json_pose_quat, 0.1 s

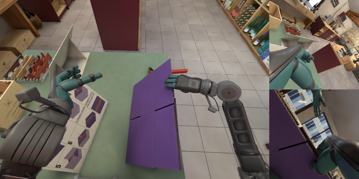R 441 -315 276, 65 19 -74, 37 77 52, 6, tips 15 39 123, 19 61 125, 5 60 126, -13 58 122. L 511 6 461, 48 -85 -22, -79 -53 31, 96, tips 15 12 123, 21 -106 124, 4 -106 125, -13 -107 122. Base. Head -25 58. Camera 222 -29 754, 48 -22 -85, -42 -91 0
{"right": {"position": [0.441, -0.315, 0.276], "rotation": [0.301, 0.274, 0.891, 0.202], "gripper": 0.006, "thumb": [0.015, 0.039, 0.123], "index": [0.019, 0.061, 0.125], "middle": [0.005, 0.060, 0.126], "ring": [-0.013, 0.058, 0.122]}, "left": {"position": [0.511, 0.006, 0.461], "rotation": [0.396, 0.729, -0.280, 0.483], "gripper": 0.096, "thumb": [0.015, 0.012, 0.123], "index": [0.021, -0.106, 0.124], "middle": [0.004, -0.106, 0.125], "ring": [-0.013, -0.107, 0.122]}, "base": [0.000, 0.000, 0.000], "head": [-0.437, 1.014]}

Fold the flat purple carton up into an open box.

{"right": {"position": [0.453, -0.287, 0.305], "rotation": [0.291, 0.298, 0.900, 0.126], "gripper": 0.000, "thumb": [0.019, 0.073, 0.104], "index": [0.020, 0.041, 0.116], "middle": [0.005, 0.044, 0.118], "ring": [-0.012, 0.052, 0.119]}, "left": {"position": [0.512, 0.006, 0.461]}}
